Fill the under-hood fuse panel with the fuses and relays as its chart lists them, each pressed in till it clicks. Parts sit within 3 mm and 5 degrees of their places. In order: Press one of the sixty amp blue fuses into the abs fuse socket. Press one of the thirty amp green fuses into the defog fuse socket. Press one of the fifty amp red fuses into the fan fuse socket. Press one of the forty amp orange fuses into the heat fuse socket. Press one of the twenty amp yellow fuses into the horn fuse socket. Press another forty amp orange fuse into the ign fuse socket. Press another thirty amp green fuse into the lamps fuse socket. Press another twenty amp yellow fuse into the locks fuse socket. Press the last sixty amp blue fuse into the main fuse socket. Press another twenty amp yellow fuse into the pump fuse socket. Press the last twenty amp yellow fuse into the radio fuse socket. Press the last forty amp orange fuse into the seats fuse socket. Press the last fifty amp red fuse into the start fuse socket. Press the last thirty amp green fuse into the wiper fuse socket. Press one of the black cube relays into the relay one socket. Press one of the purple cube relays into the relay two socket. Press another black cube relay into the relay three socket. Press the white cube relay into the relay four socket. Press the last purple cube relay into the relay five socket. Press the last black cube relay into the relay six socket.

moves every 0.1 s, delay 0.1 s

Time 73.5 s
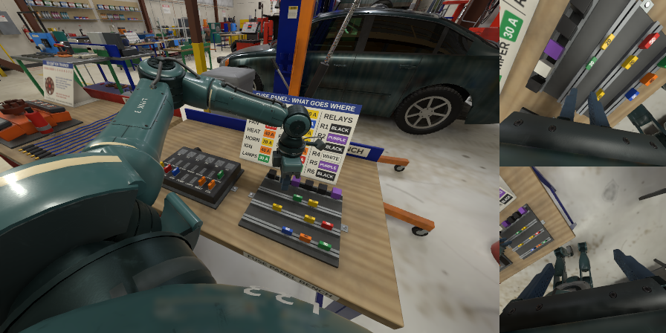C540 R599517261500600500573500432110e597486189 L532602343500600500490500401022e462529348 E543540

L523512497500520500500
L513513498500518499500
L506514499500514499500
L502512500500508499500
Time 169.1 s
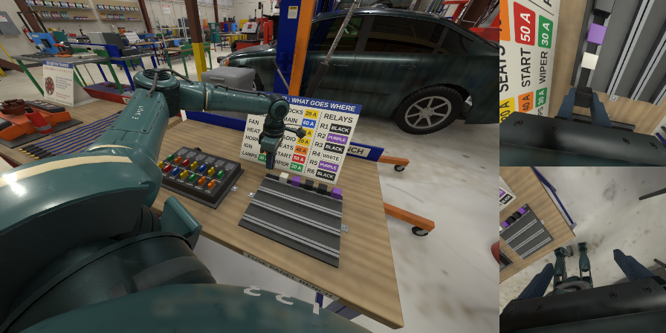C540 R599517261500600500573500432110e597486189 L518601373501600500458500409027e448533347 E543540

L457486516e466497491
L451492517
L449497518
L448499518500500501500
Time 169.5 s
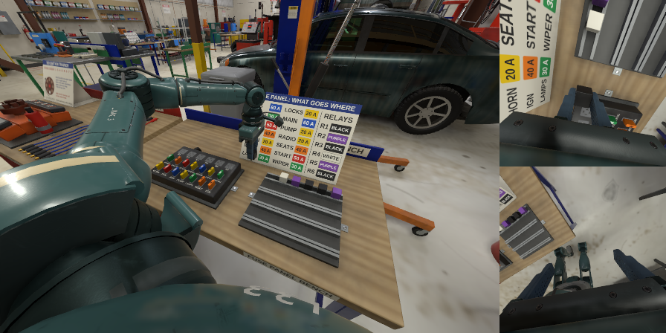C540 R599517261500600500573500432110e597486189 L498597380501600500458500409027e433534343 E543540

L449500519
L449500518
L449500518
L449500518
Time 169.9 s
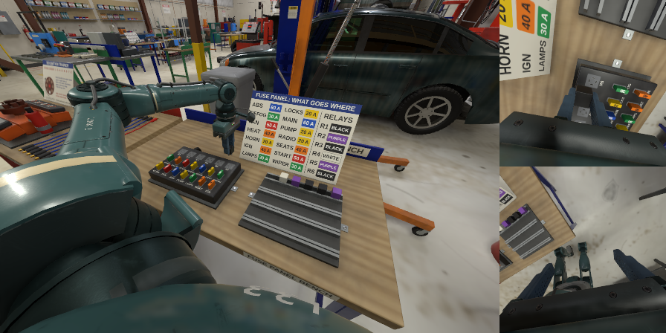C540 R599517261500600500573500432110e597486189 L477597388501600500458500409027e421539337 E543540

L448500519
L448500518
L449500518
L449500518500500501500
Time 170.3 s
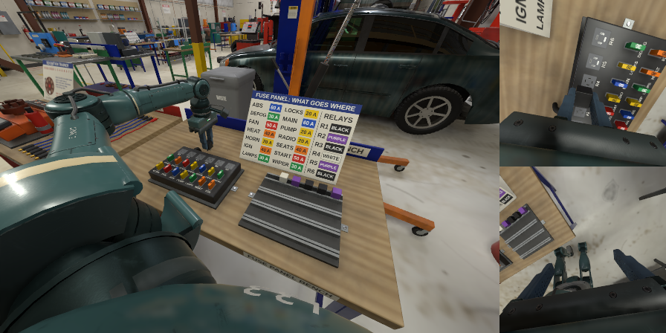C540 R599517261500600500573500432110e597486189 L455597396501600500458500409027e414542333 E543540

L449500518
L451501517
L457504515
L465507512
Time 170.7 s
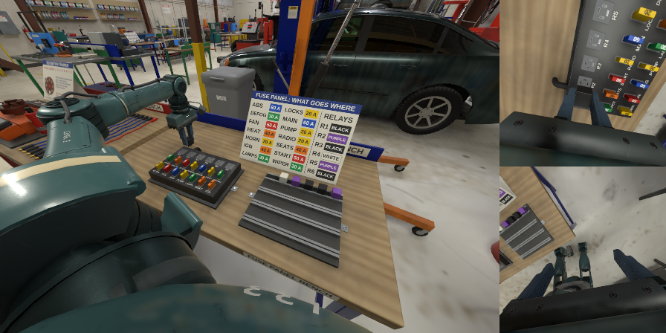C540 R599517261500600500573500432110e597486189 L435598403501600500458500409027e412543331 E543540

L478510508
L488512505
L495513503
L498512501
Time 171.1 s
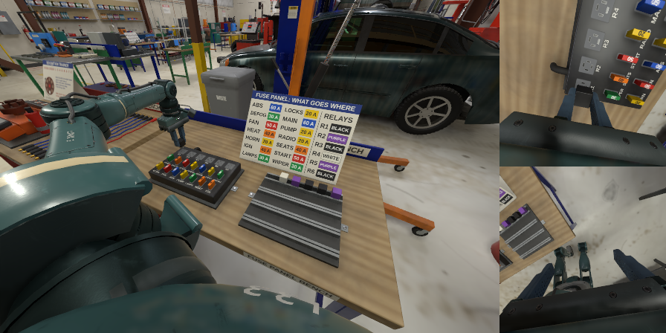C540 R599517261500600500573500432110e597486189 L428603406500600500458500409027e413543332 E543540

L500510500
L501506499
L500503499
L500501500
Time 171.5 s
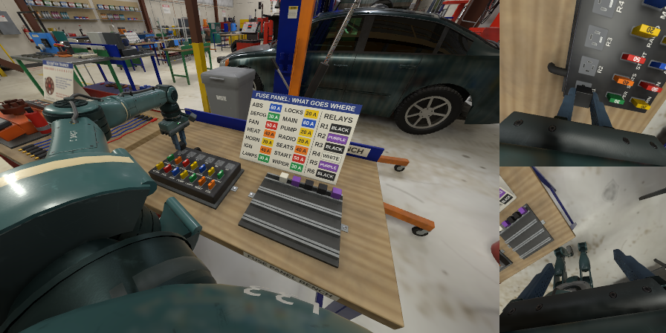C540 R599517261500600500573500432110e597486189 L428606405500600500458500409027e413544332 E543540

hold
hold
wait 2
L500501501
L500502501
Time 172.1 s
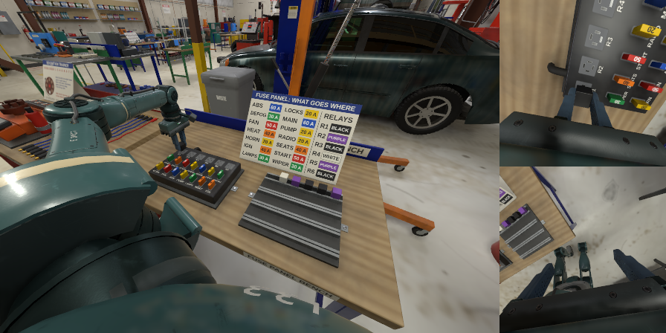C540 R599517261500600500573500432110e597486189 L428606406500600500458500409027e414543332 E543540

L500503501
L500504500
L500505500
L500505500
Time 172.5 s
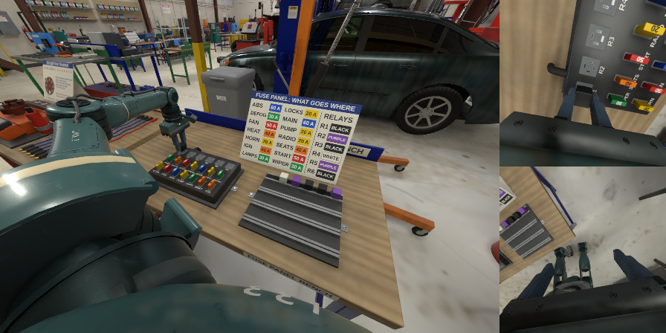C540 R599517261500600500573500432110e597486189 L428607406500600500458500409027e414544333 E543540

L500505500
L500506500
L500508500
L500508500
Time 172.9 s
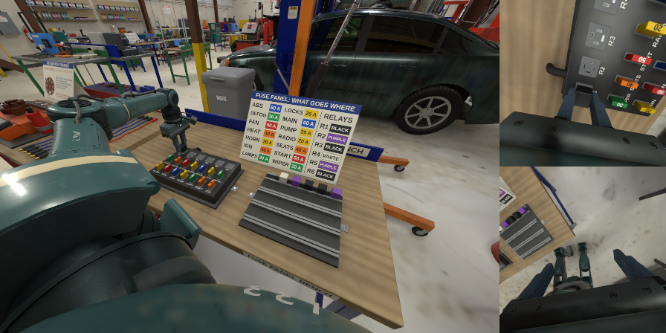C540 R599517261500600500573500432110e597486189 L428609406500600500458500409027e414544333 E543540

L500510500
L500511500
L500507501
L500502500
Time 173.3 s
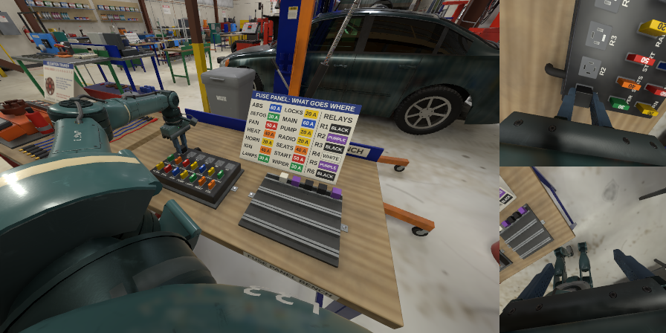C540 R599517261500600500573500432110e597486189 L428610406500600500458500409027e414544333 E543540

L500500500
L500498500
L500497501
hold
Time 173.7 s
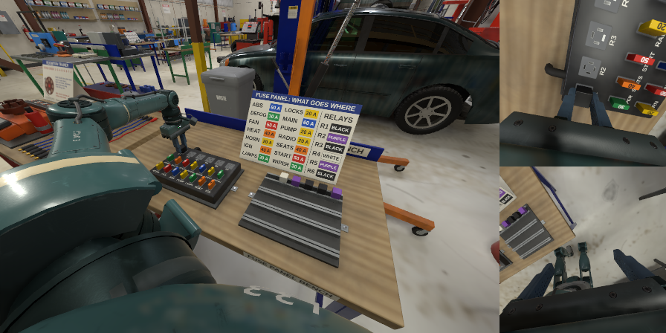C540 R599517261500600500573500432110e597486189 L428610406500600500458500409027e414544332 E543540

hold
L500499500500500500500
hold
hold
hold
L500500500
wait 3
L500500500500500500510
hold
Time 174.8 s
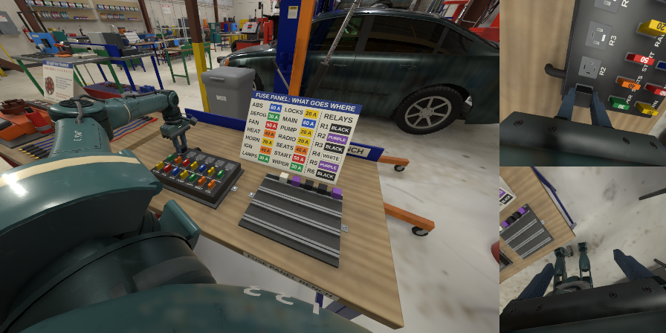C540 R599517261500600500573500432110e597486189 L428610406501600500458500409029e414544333 E543540

hold
hold
hold
L500497500
L500493500
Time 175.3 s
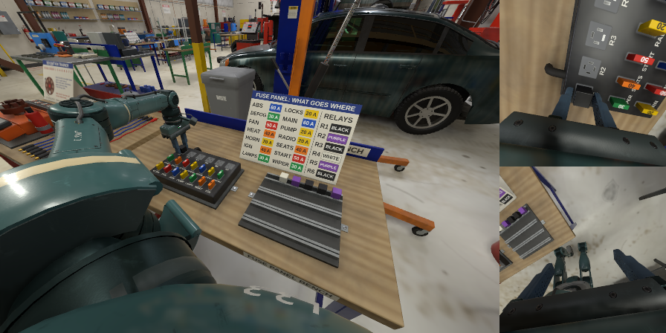C540 R599517261500600500573500432110e597486189 L428609406501600500458500409037e414544333 E543540

L501488500
L501486500500500501500
L504485499
L509487497500500500505
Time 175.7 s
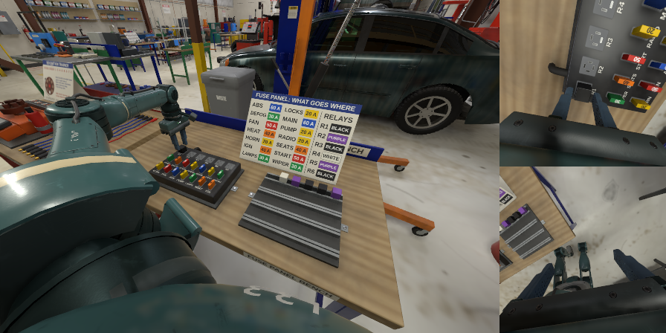C540 R599517261500600500573500432110e597486189 L429604406500600500458500409037e414543332 E543540

L519491492
L531496488
L542499485
L549501482500500500500
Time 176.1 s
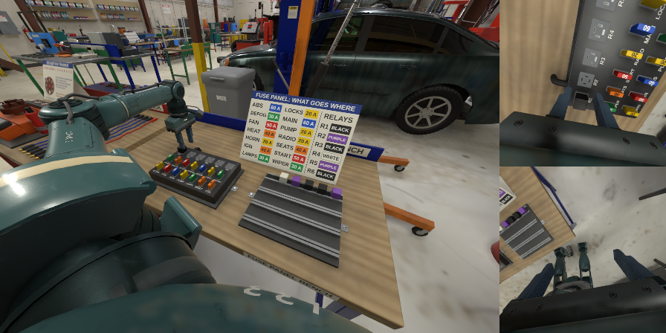C540 R599517261500600500573500432110e597486189 L441601401500600500458500409042e413543331 E543540

L553501480
L554500480
L554500480
L554500480
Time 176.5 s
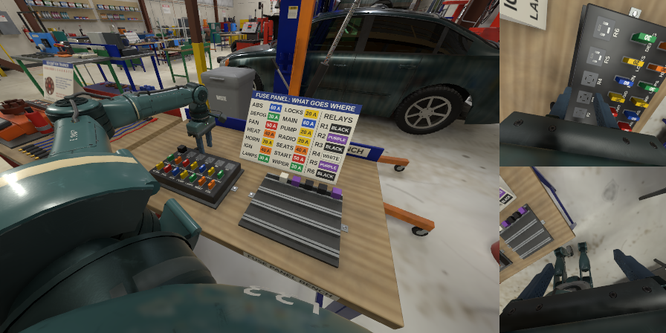C540 R599517261500600500573500432110e597486189 L463601392499600500458500409042e416543334 E543540

L554500480e519493512
L554500480e523491514
L554500480500500499500e524493514
L553500479e527494514
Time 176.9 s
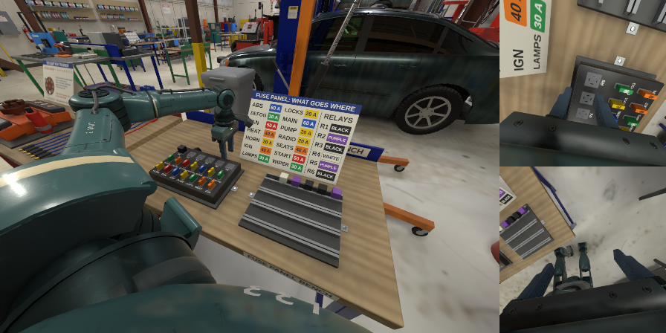C540 R599517261500600500573500432110e597486189 L486601384500600500458500409042e425540340 E543540

L553500480e530494514
L554500480e535492514
L554501479
L554500480
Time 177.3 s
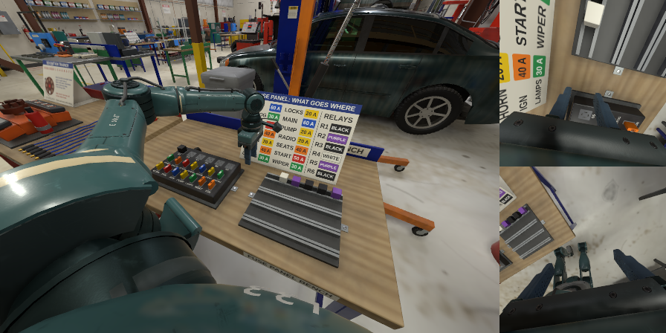C540 R599517261500600500573500432110e597486189 L508601375500600500458500409042e440537346 E543540

L554500480
L553500480
L551502481
L548505482e544499502
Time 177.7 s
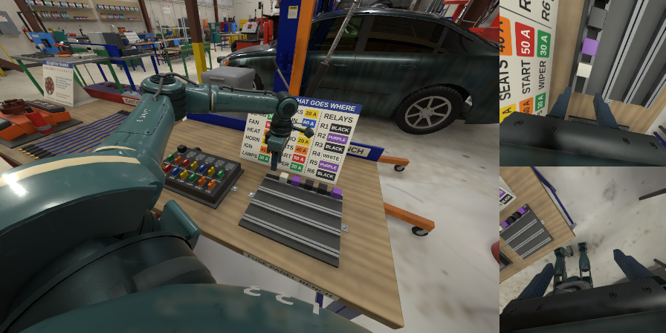C540 R599517261500600500573500432110e597486189 L530602366499600500458499409042e458536349 E543540

L540508485e537500500
L528510489e527502499
L516512494
L508512497
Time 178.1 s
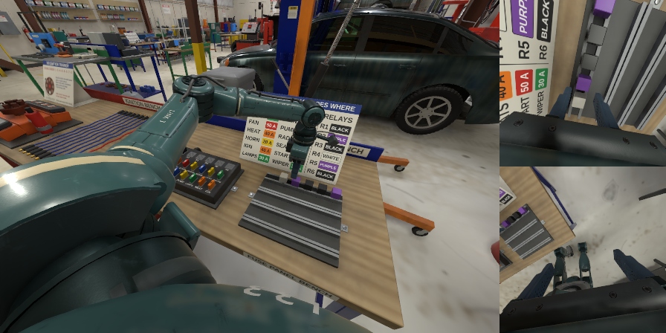C540 R599517261500600500573500432110e597486189 L543606361499600500458499409042e471537349 E543540

L503511500
L500508500
L500504500
hold
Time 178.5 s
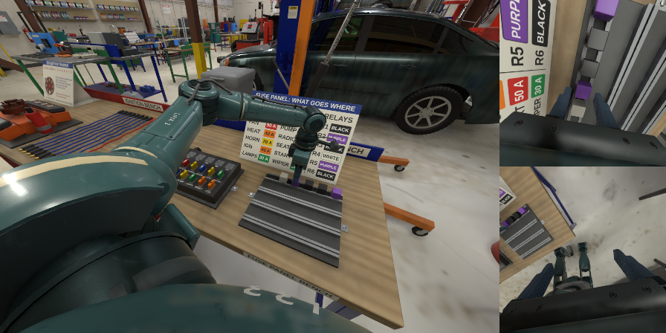C540 R599517261500600500573500432110e597486189 L544609361500600500458500409042e472539349 E543540

L500500500
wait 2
L500506500
L500512500500500500493
L499516500
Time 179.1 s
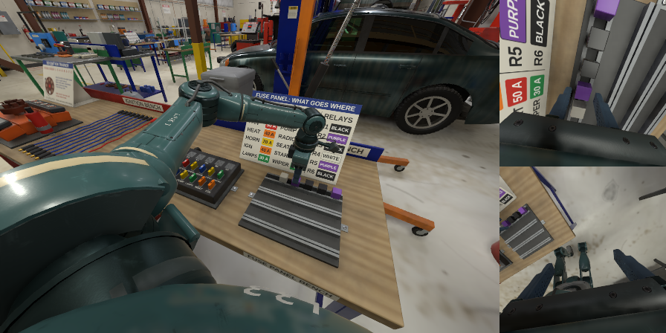C540 R599517261500600500573500432110e597486189 L544612361500600500458500409039e472540349 E543540

L499514500
L500509499
hold
L500500500
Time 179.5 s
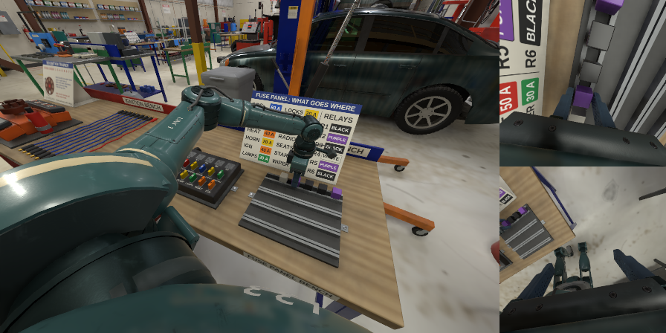C540 R599517261500600500573500432110e597486189 L544616361500600500458500409035e472542349 E543540

L500499500500500500465
hold
hold
hold
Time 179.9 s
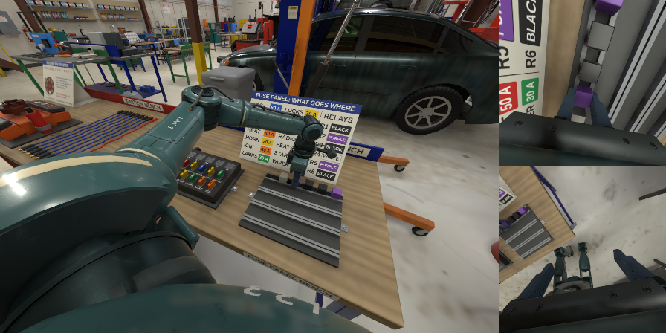C540 R599517261500600500573500432110e597486189 L544615361500600500458500409027e472542349 E543540

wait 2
L500496501
L500491501
L500484500
L499479500
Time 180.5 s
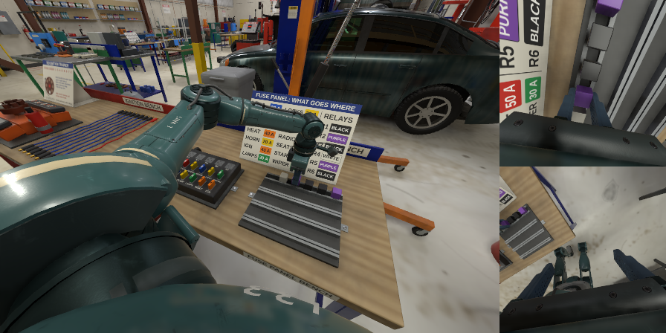C540 R599517261500600500573500432110e597486189 L544612361500600500458500409027e472541349 E543540

L494475502
L488473505e487485500
L477475509
L467479512
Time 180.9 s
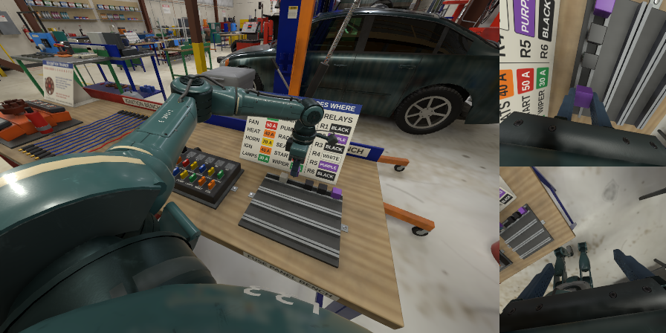C540 R599517261500600500573500432110e597486189 L539601363500600500458500409027e466535349 E543540

L457487516
L451493518
L449498518
L449499519e459502492
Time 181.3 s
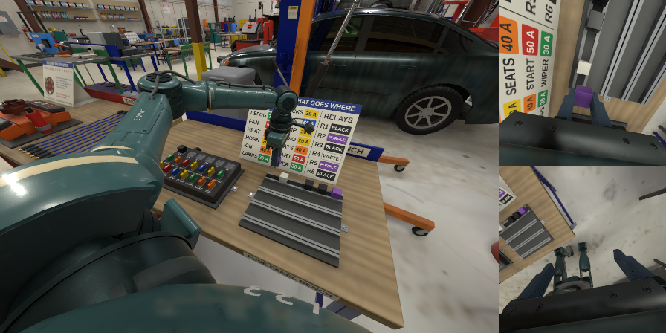C540 R599517261500600500573500432110e597486189 L519597370500600500458500409027e448536348 E543540

L449500519e461502490
L449500518e462504488
L449500518
L449500519
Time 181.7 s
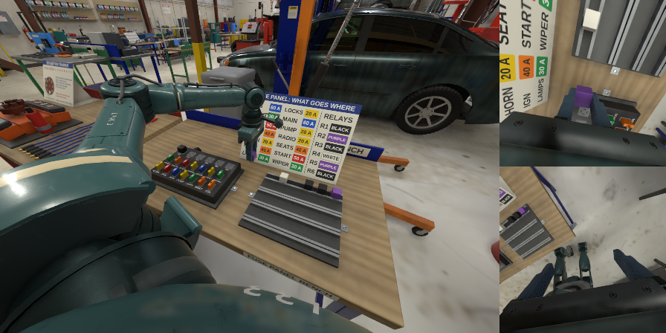C540 R599517261500600500573500432110e597486189 L498597378500600500458500409027e432537343 E543540

L448500520
L449500519
L449500518
L449500518
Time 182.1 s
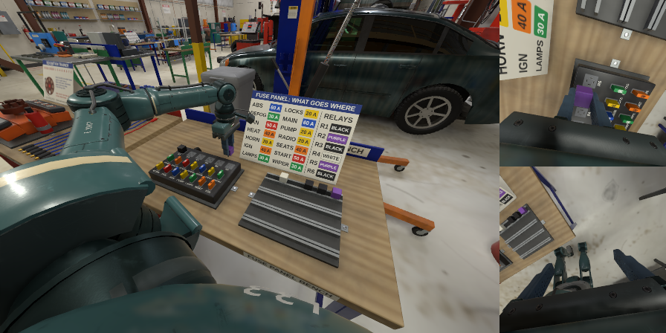C540 R599517261500600500573500432110e597486189 L476597386501600500458500409027e420541337 E543540

L449500519
L449500519
L449500518
L451500517
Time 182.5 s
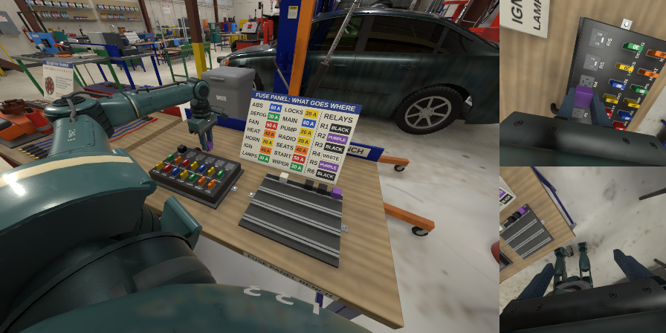C540 R599517261500600500573500432110e597486189 L455597394501600500458500409027e413543332 E543540

L458503515
L466507513
L477511509
L487513505500500501500
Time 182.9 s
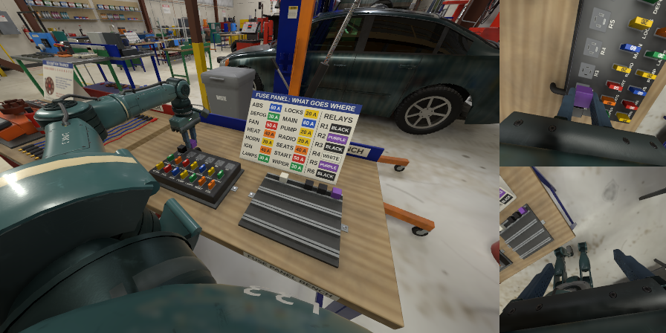C540 R599517261500600500573500432110e597486189 L440600400501600500458500409027e411544330 E543540

L495513502
L499512500
L500509500
L500506500
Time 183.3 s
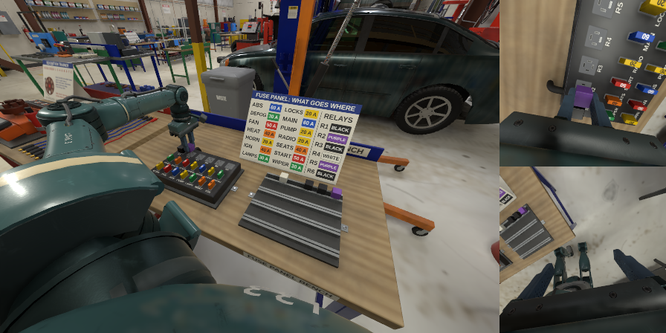C540 R599517261500600500573500432110e597486189 L439605400500600500458500409027e412544331 E543540

hold
L501501500
hold
hold
hold
